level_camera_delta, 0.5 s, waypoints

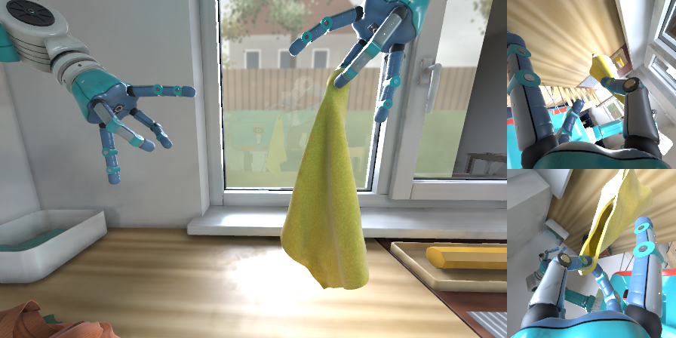R 119 -66 272, -58 81 3, -3 1 -100, 0, tips 0 -8 120, 78 0 121, 0 5 119, -75 0 122. L -155 20 291, 71 70 -2, 1 2 100, 40, tips 0 27 123, 96 0 108, 0 -26 123, -96 0 108. Base. Head 0 12. Camera 310, 0 21 98, 100 0 0

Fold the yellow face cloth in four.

R507496501497500473500t500512492i500500500m500483487r500500500 L522552499501501470499t500499500i500500500m500500500r500500501 B500500500
